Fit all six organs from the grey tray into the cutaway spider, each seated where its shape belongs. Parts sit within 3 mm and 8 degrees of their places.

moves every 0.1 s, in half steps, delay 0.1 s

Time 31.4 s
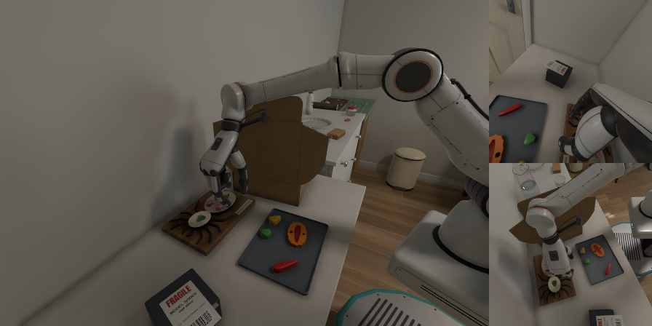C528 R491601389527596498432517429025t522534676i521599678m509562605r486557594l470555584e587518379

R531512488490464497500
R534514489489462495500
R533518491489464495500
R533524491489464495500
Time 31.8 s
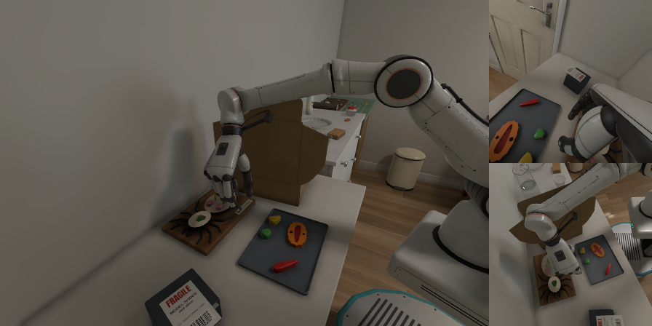C528 R498604387528596499455512412025t522534676i521599678m509562605r486557594l470555584e584522380

R533528494489464495500
R533534494489464495500
R533542494489464495500
R531544495491466494500
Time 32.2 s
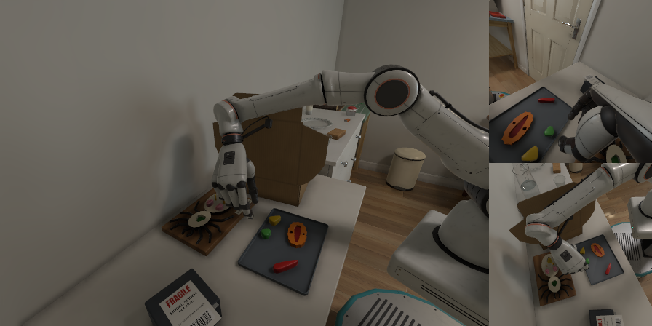C528 R504611386529596499480505402025t522534676i521599678m509562605r486557594l470555584e580527381

R525542497493472493500
R518532497494480495500
R512518499
hold
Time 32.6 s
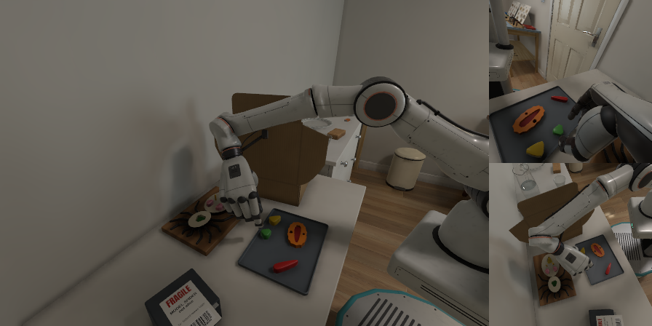C528 R508618385532595500498500400025t522534676i521599678m509562605r486557594l470555584e577532382

R504498499
hold
R503502498
R510516493500498500500
R516532488500496500500
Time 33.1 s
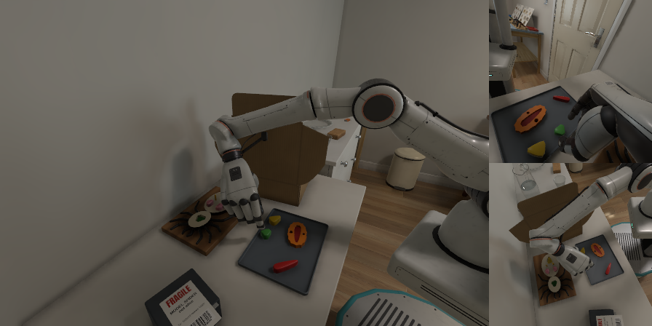C528 R509620385532595500499500400025t522534676i521599678m509562605r486557594l470555584e577533381

R516536488
R513532491
R511528495
R510524497
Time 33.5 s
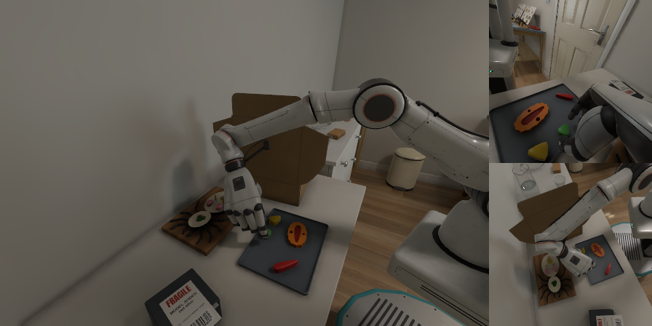C528 R512627383533594500501500400025t522534676i521599678m509562605r486557594l470555584e576532381

R507514500
hold
hold
hold
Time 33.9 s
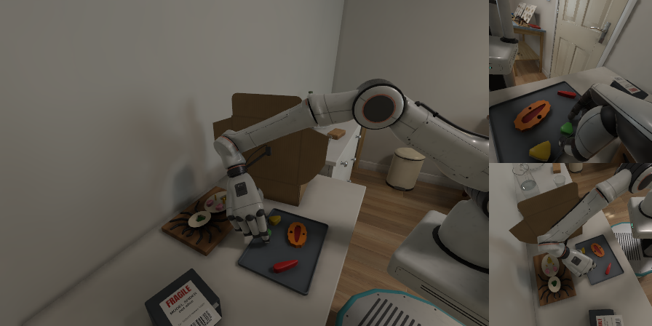C528 R513630382533595500501500400025t522534676i521599678m509562605r486557594l470555584e576533381

R503496500t500504500i500495500
R501496502
Rt500504500i500495500
R502498503t500503500i500495500
Rt500503500i500495500
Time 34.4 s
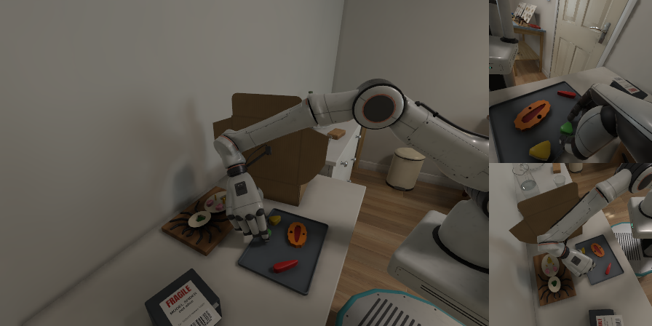C528 R513630383532595500501500400020t522538676i522595678m509562605r486557594l470555584e576533381

Rt499503500i500494500
Rt499503500i500494500
Rt499503500i500494500
Rt500504500i500494500
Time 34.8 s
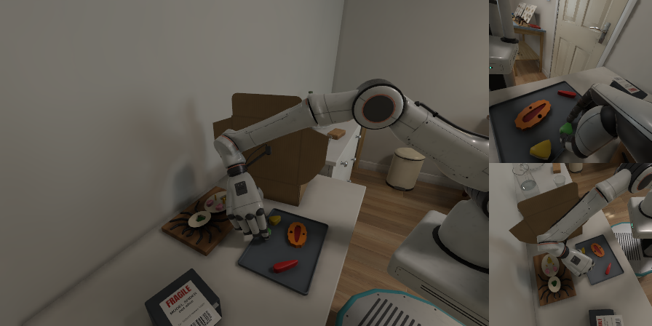C528 R513630383532595500501500400013t521541676i522588679m509562605r486557594l470555584e576533381

Rt501502500i501496499
Rt501507498i501493497m500500497r500500497l500500498
Rt501512497i502488496m500499495r500500496l501500496
Rr500500496
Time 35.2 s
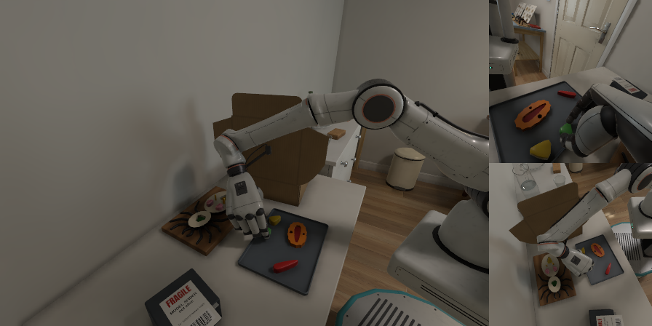C528 R513630383532595500501500400011t521541677i522586678m509562604r486557593l470556583e576533381

Rt501513497i502488497m500500495r500500496l501501496
Rm500500495r500500496l501501496
Rr500500496
Rm500500496r500501496l500501497
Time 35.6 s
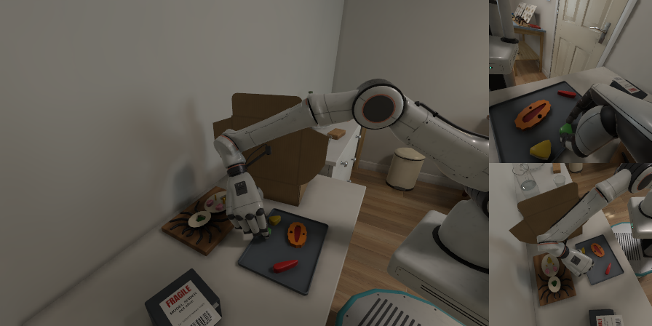C528 R513630383532595500501500400010t521542677i522585678m509562598r486557587l470556578e576533381

R502500499m500500496r500501496l500501497
hold
Rm500500496r500501496l500501497
hold
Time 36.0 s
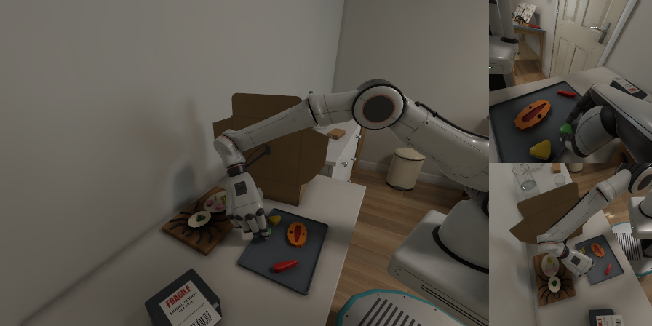C528 R512630383533595500501500400010t522542677i522585678m510562593r486558583l470558575e576533381

Rm500501497r499501497l500501498
R503488498m500502498r499502498l500501499
R502466499
R497448500500504500500
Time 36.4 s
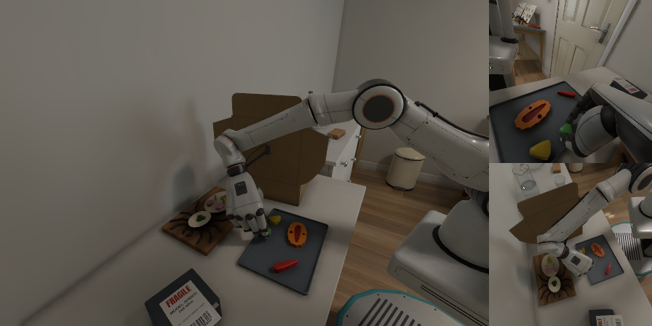C528 R513630383533595500501500400011t521542677i522585678m510563590r486559580l469559573e576533381

R490442497501512502500
R482444495501522502500
R474450494503530500500
R471456494503536500500
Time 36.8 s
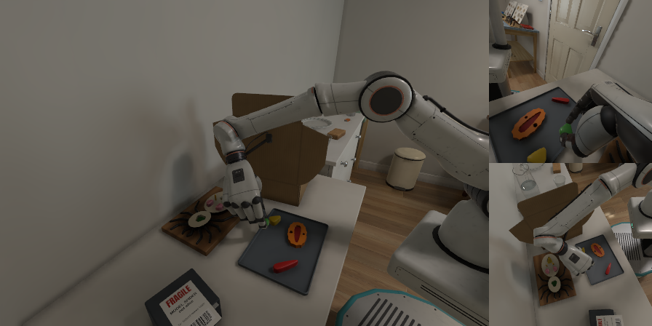C528 R510618382532595498492501400011t521542677i522585678m510564589r486560580l469559572e579528380

R468458493504538502500
R468462493502538503500
R467466494502538503500
R466470497502538503500
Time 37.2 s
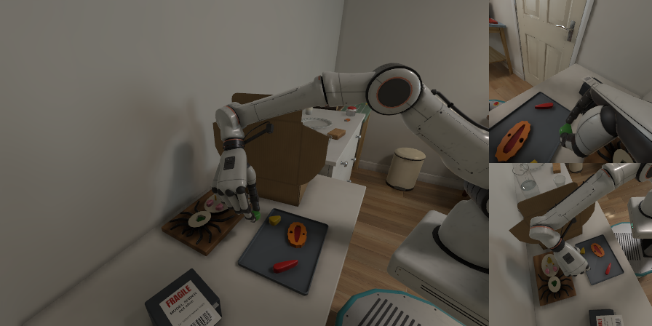C528 R502609380531595492465504406011t521542677i522585678m510564589r486560580l469559572e583524380

R466474497502538503500
R467476499501540502500
R468478500503540500500
R467480501504538502500
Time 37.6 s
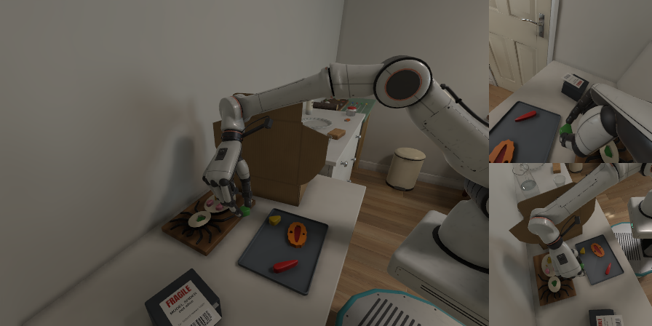C528 R494604380528595485440505420011t521542677i522585678m510564589r486560580l469559572e586520380

R467484501504538502500
R468486503502540503500
R469488505501540502500
R470488506503538500500
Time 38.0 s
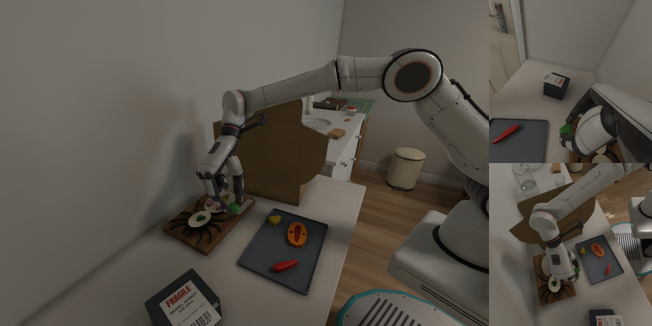C528 R486601380524595479419507441011t521542677i522585678m510564589r486560580l469559572e589517378

R471492508504538499500
R473494510504538502500
R475496510504538502500
R478498511504538499500
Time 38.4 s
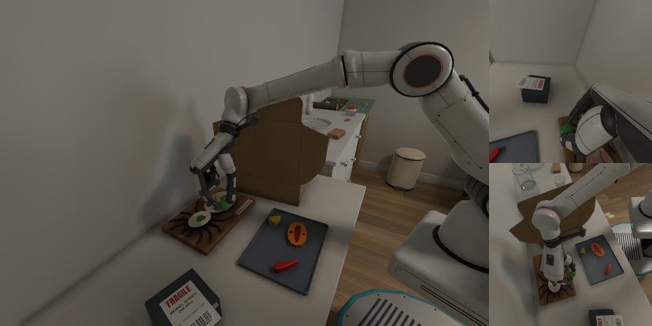C528 R479599381518595474406509467011t521542677i522585678m510564589r486560580l469559572e591514376

R476498512504538499500
R478500513506538501500
R480502514506538501500
R482502513503538500500
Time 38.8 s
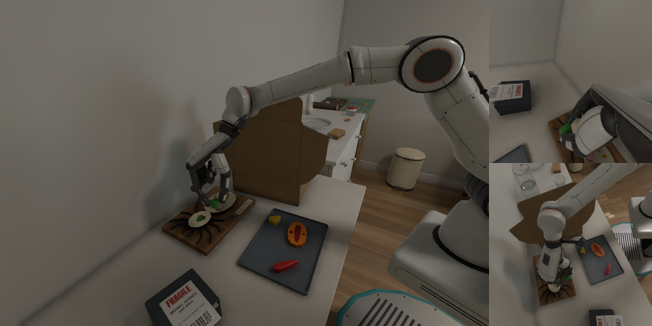C528 R473599384512595472401511495011t521542677i522585678m510564589r486560580l469559572e593511374

R482502513504538502500
R483506514504538502500
R485506513504538502500
R485508513504538502500t502514497i501489497r500502499
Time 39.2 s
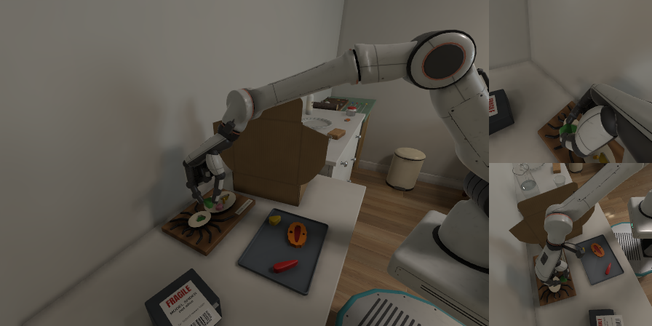C528 R468600387504596471403511523011t521542677i522585678m510564589r486560580l469559572e594510371

R486508512504536502500
R489510513504532502500
R491512511505532504500
R492512513505532504500
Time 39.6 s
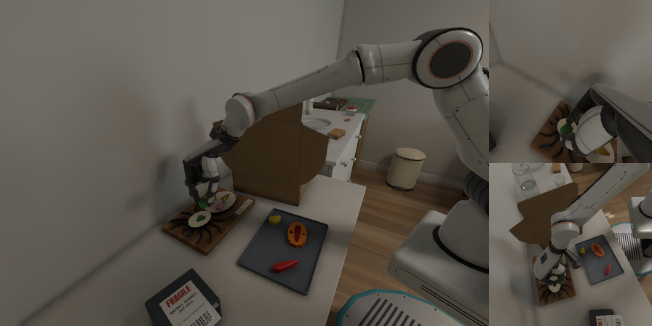C528 R464603391494596472415510551011t522543677i522586679m510564589r486561579l469559572e594509368

R494514512502530503500
R495516513502528503500
R498518514503528505500
R498516514503528505500
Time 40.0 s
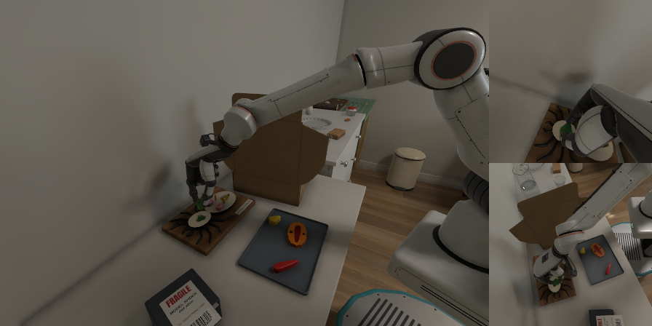C528 R462606394486596476428507569011t522543677i522586679m510564589r486561579l469559572e594509367

R498518511503528505500
R499520513503528505500
R500522514502530506500
R499526513503526508500
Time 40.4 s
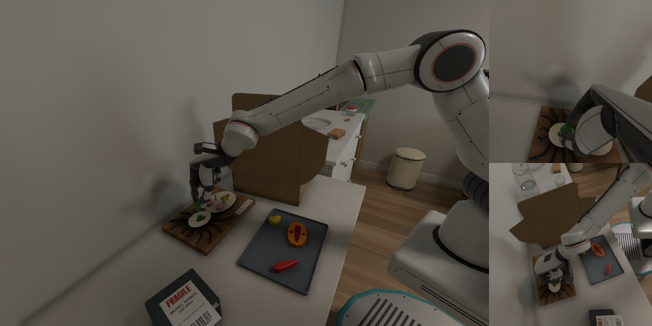C528 R461610397478595480442504581011t522543677i522586679m510564589r486561579l469559572e592510366

R500534507502520506500
R502528503502514503500t500512497i502488496
R502512503
R503500500
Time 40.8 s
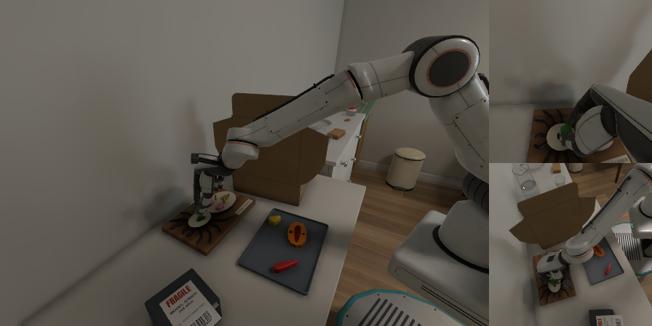C528 R460616399471595484456501590011t522543677i522586679m510564589r486561579l469559572e590512364

hold
hold
R502510499
R500520500
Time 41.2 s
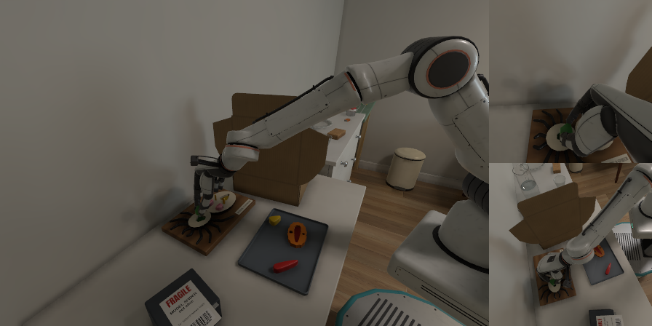C528 R460617399471595485456501590011t521543677i522586678m510564590r486561579l469559572e589512364

R500522500501500502500
R500514500
R503510498
R503508498
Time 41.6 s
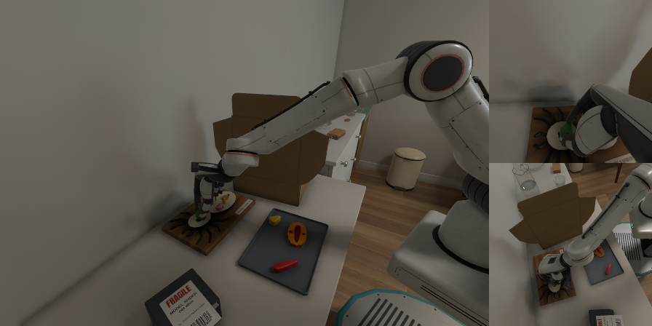C528 R459621399471595486456500590011t521543677i522586678m510564590r486561579l469559572e588514365

R502508499
R503506500
R503502500
hold
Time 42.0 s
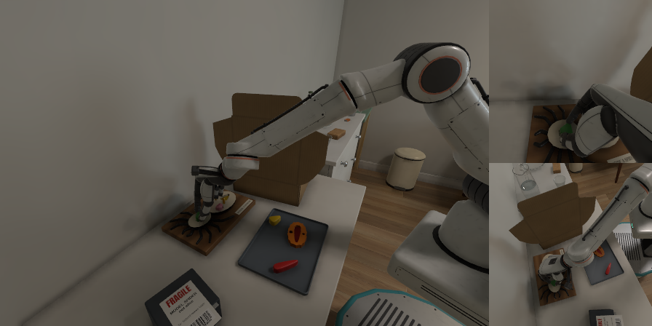C528 R459623399471595486456500590011t521542677i522585678m510564590r486561579l469559572e587514365

hold
hold
Rt501507498i501495498
Rt500501500i500500501
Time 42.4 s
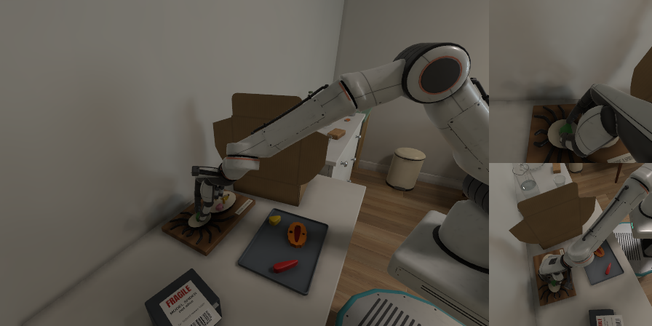C528 R459623399471595486456500590011t521542677i522585678m510564590r486561579l469559572e587515365

Rt500499500i500501500
Rt500499500i500502500
Rt500499499i500502499
Rt500498500i499503500
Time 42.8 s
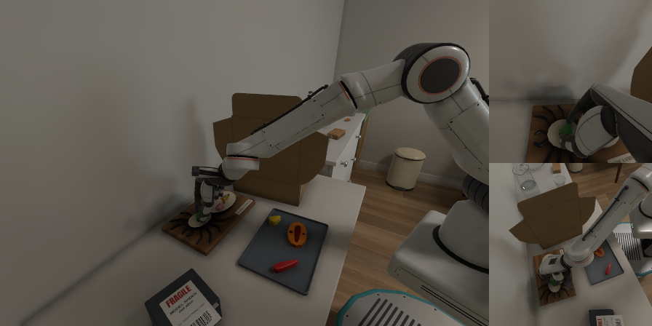C528 R459623399471595486456500590015t521539677i523586678m510564589r486561579l469559572e587515365

Rt500493499i499510500m500498504r500498505l501498504
Rt500487499i499515500m500497506l500498504
Rt500489500i499514500m499498511r500497510l501497508
Rt500496500r500499506l500499505
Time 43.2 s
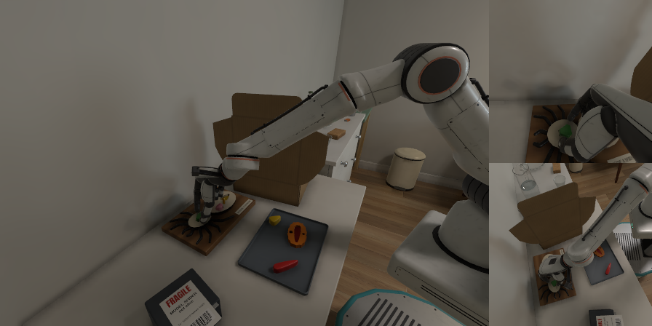C528 R459623399471595486456500590029t521530676i521598678m510561594r486559584l469557576e587515365

Ri500503500m499501509r500500505l501500505
Rm500500503r500500503l501500502
Rm500500503r500500503l501500502
Rm500500502r500500503l500500502
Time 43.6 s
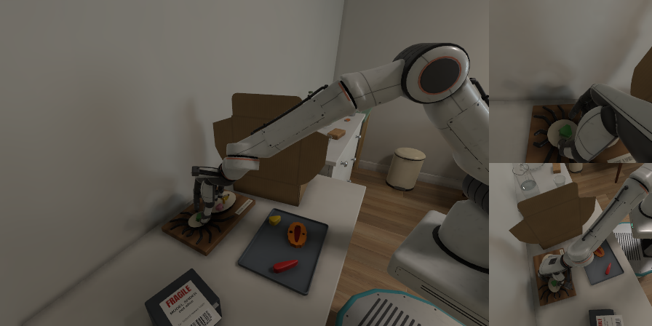C528 R459623399471595486456500590033t521528676i521604678m509561603r486558590l470556582e587515365

R503484500r500499502l500500502
R504462499r500499502
R510446500500504500500l501499501
R519444499499512498500
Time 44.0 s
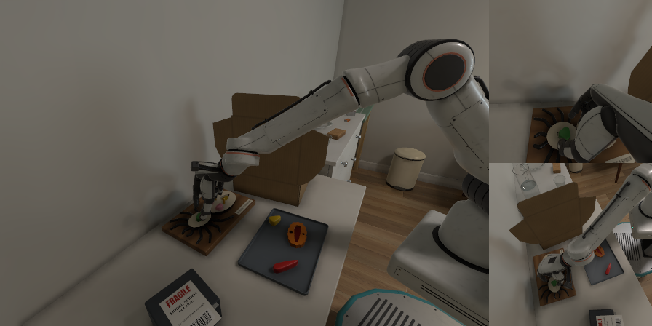C528 R460618399470594486456500590033t521528676i521604678m509561605r486557593l469556584e588513364

R530446498498520497500
R542452497497530495500
R550462499495536493500
R555472498497536492500
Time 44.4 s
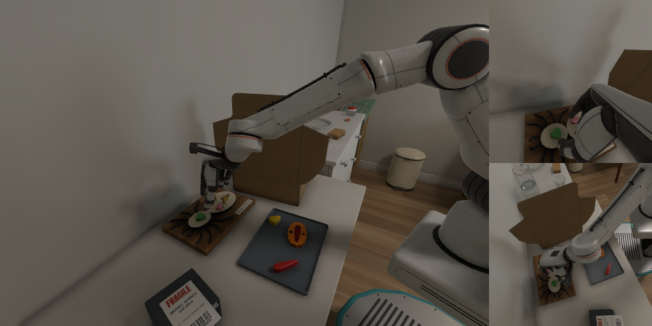C528 R467608399470595489473502596033t521528676i521604678m509561605r486557594l470555584e594508362

R557476497497538492500
R557482497498538494500
R555486498498538494500
R555490498498538494500
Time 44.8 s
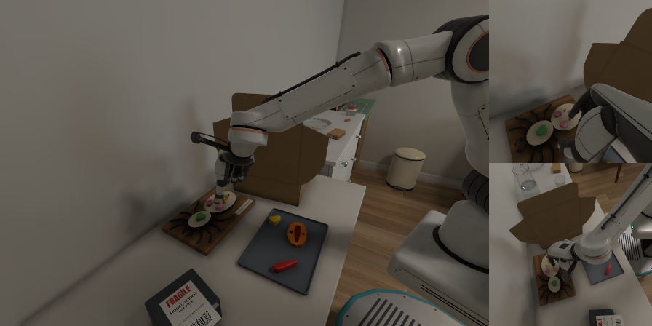C528 R478603399471596496501505600033t521528676i521604678m509561605r486557594l470555584e598505359

R557492497498538494500
R555494495498538494500
R555498495498538494500
R555500495498538494500
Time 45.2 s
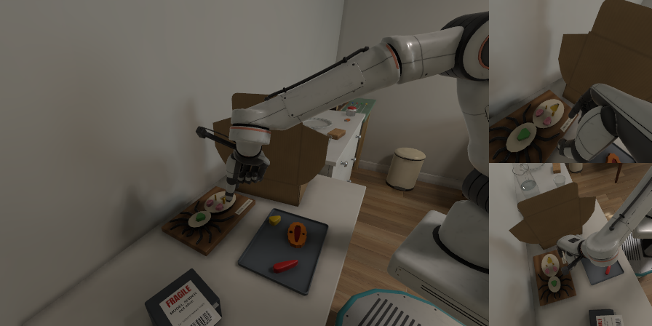C528 R491601398473596503533506594033t521528676i521604678m509561605r486557594l470555584e600504357

R557502497498540494500
R555506495498540494500
R553512495498538494500
R553516495498538494500
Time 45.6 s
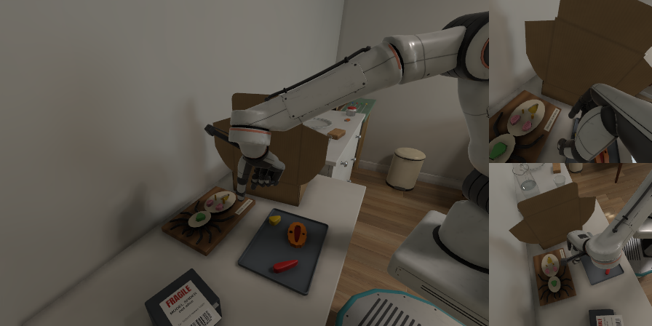C528 R502602398477597508556506583033t521528676i521604678m509561605r486557594l470555584e600504357

R553522495497538492500
R551530496497538492500
R549538497497538492500
R548548495499536491500
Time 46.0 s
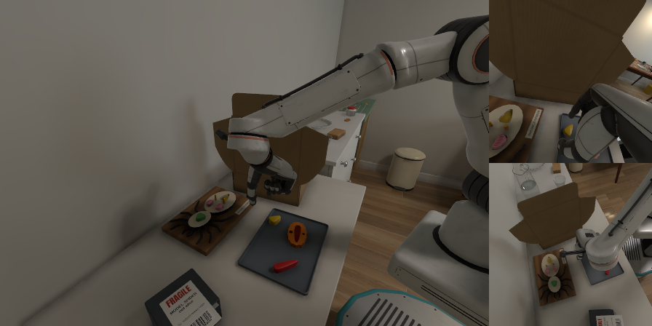C528 R514609396485598513579505561033t521528676i521604678m509561605r486557594l470555584e596506357

R543550494499532491500
R535546497499524491500
R522528499498514494500
R512512499
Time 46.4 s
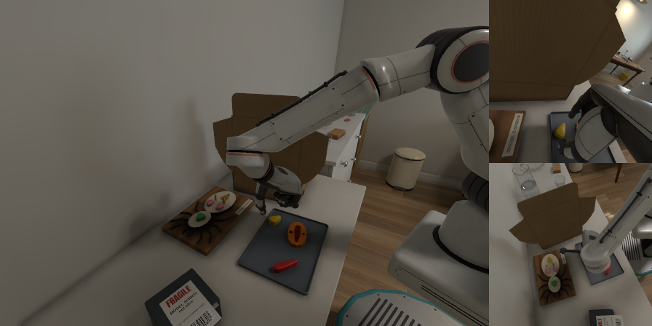C528 R521618396492599514589501546033t521528676i521604678m509561605r486557594l470555584e592509358

R504500499499502498500
hold
hold
R507518507t500499500i500501500
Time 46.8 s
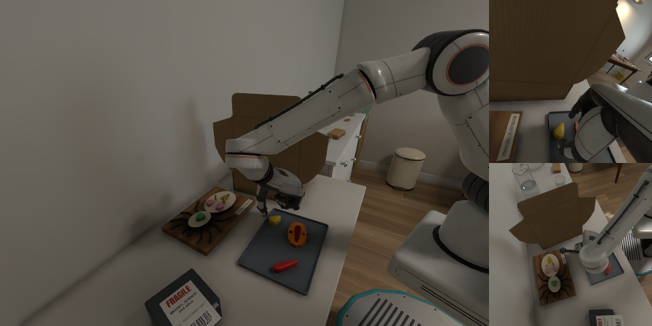C528 R522619396493599514589500545033t521528676i521604678m509561605r486557594l470555584e591510359

R512534514501500502500
R512538514
R509532509
R506530505
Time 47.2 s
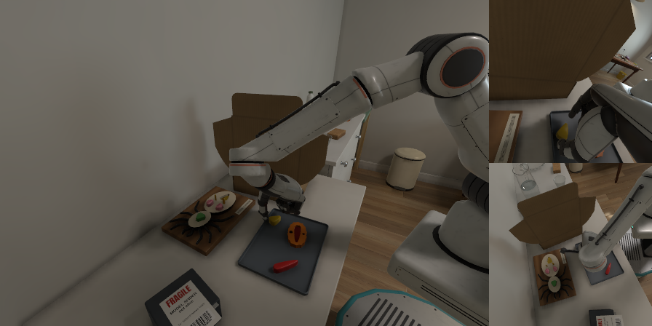C528 R523626398493599514589500545034t521528676i522605678m509561605r486557594l470555584e590511360

R502526503
R501514502
hold
hold
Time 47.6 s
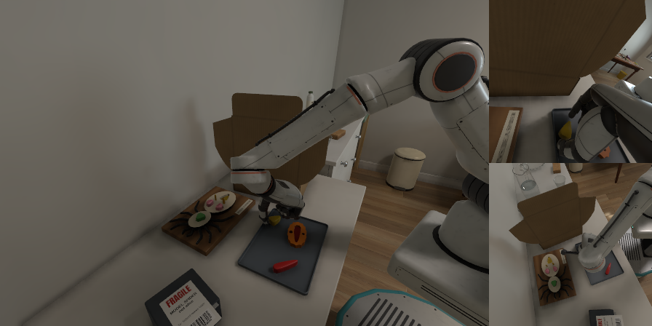C528 R523630399493599514589500545034t521528676i522605678m509561605r486557594l470555584e588513360

R500496500t501502500i500498500
R499498498t500505500i500496500
R498498497i500496500
R498498497t500504500i500496500
Rt500503500i500496500
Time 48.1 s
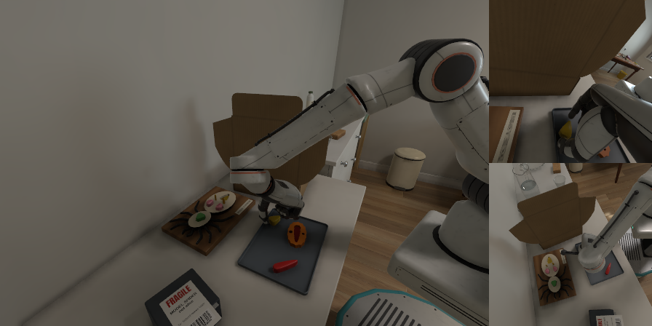C528 R523630398493599514589500545029t521532676i522602678m509561605r486557594l470555584e588513360

Rt500503500i499496500
Rt500503500i499495500
Rt500503500i500495500
Rt500503500i500495500
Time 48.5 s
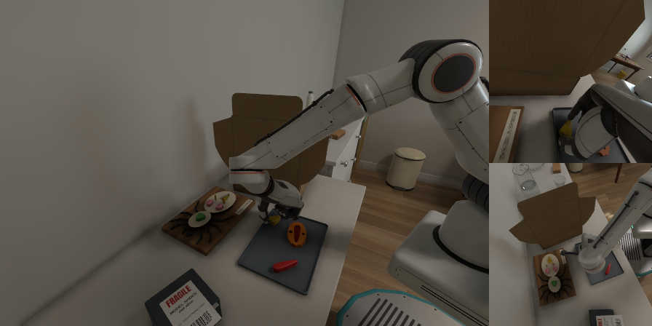C528 R523630398493599514589500545023t521535676i521598678m509561605r486557594l470555584e588513360

Rt500503500i500495500
Rt500499500i500499500
Rt500504499i500495498m500501499r500500499l500500499
Rt500509498i501490497m500500496r500500496l500500496
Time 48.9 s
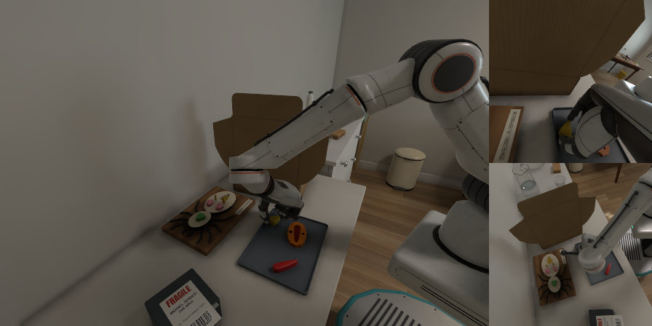C528 R523630398493599514589500545021t521536676i522595678m509561605r486557594l470555584e588513360

Rt501512497i501488497m500500495l501501496
R502494499m500500495r500500496l501501496
R500476500t501512498m500500495r500500496l501501496
R500456500m500500496r500500496
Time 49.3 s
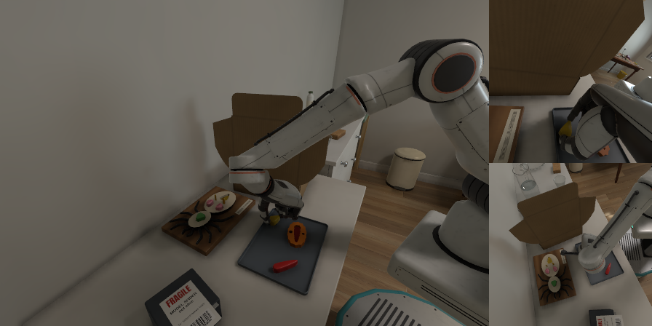C528 R522630398493599514589500545019t521537676i521593678m509562600r486557589l470556580e588513360

R498444504500498500500m500500496r500501496l500501497
R490440507500494500500m500500496r500501496l500501497
R476428515501490502500
R462422522501486502500m500500496r499501496l500501497
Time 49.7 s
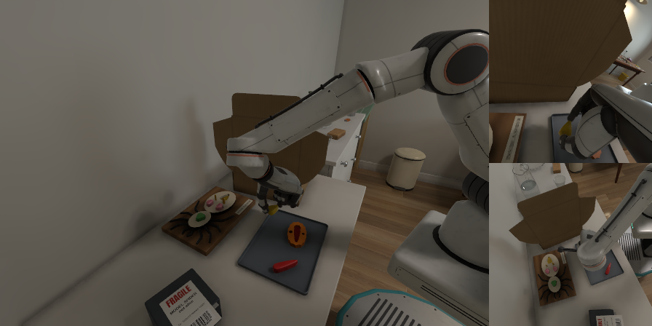C528 R519615400491599514587501549019t521537676i521594678m509562594r486558583l470558575e592509360

R441428532501478502500
R427446539500472500500m500501497r499501497l500501498
R415470546502470499500
R410494549503470500500m500502498r500502499l500501499
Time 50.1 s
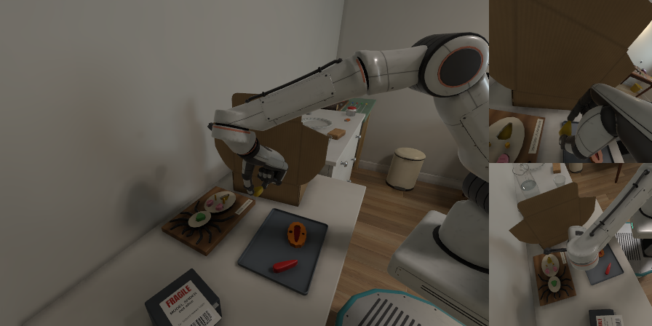C528 R506603407489599512578501562019t521537676i521594678m509562591r486559581l469559573e590511361

R412512552503470500500
R417522556502472503500
R428532558502474503500
R441542559501478504500
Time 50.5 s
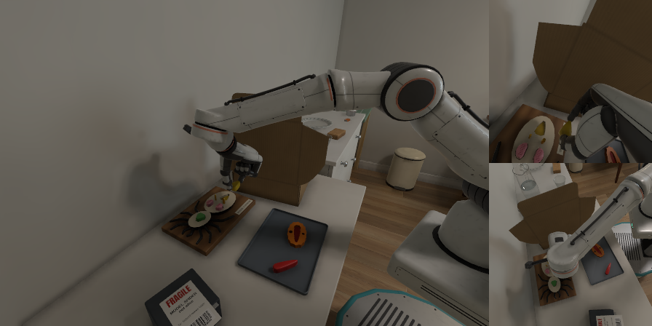C528 R486608420489599510562499579020t521537676i521594678m509564589r486560580l469560572e577526366

R462542544501486504500
R479538529501490504500
R491522511
R500508503
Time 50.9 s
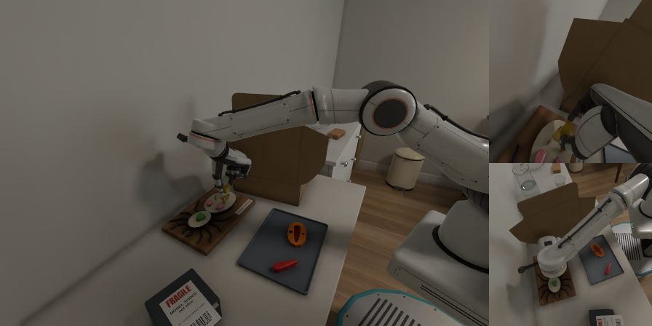C528 R480615427487599508556500583020t521537676i521594678m509564589r486560580l469560572e573532369

hold
hold
R498510501
R497522502
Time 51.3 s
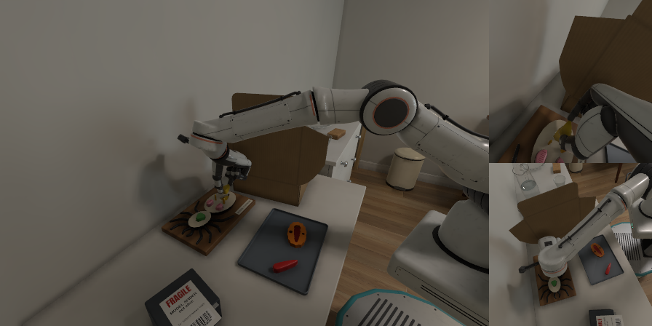C528 R479616427486599509556500583020t521537676i521594678m509564589r486560580l469560572e573532369

R498526501503500500500
R500520500
R502514499
R503510500
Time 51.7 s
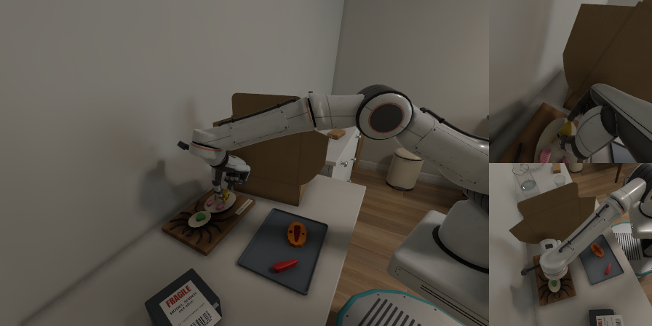C528 R479622427486599510556499583020t521537676i521594678m509564589r486560580l469560572e572535369

R503506500
R502506499
R502504499
hold
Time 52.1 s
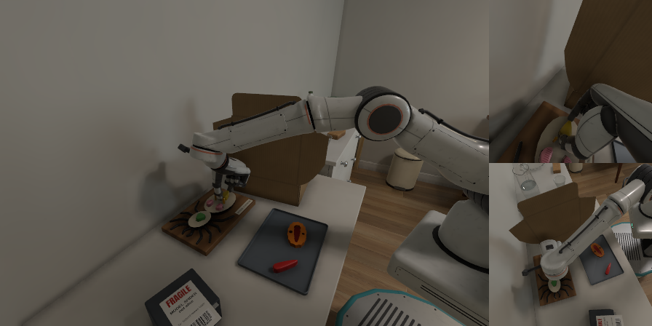C528 R479623427486599510556500583020t521537676i521594678m509564589r486560580l469560572e572535369

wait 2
Rt500506499i501495499
R503496500t500501500i500500501
Rt500499500i500501500
Rt500498500i500502500
Rt500498500i500502499
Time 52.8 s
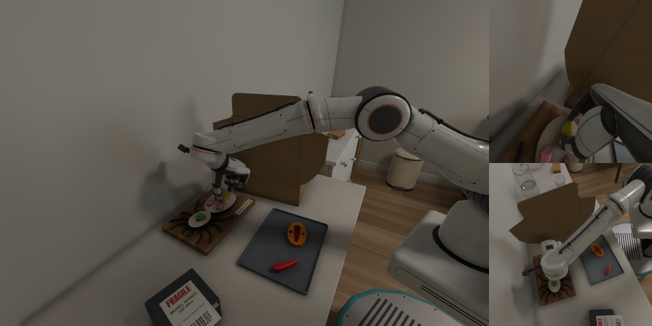C528 R479623427486599510556500583022t521536677i521595678m509564589r486560580l469560572e572535369

Rt500498500i500502500
hold
Ri500501500m500499502r500499501l500499501
Ri500501500m500499508r500499502l501497504
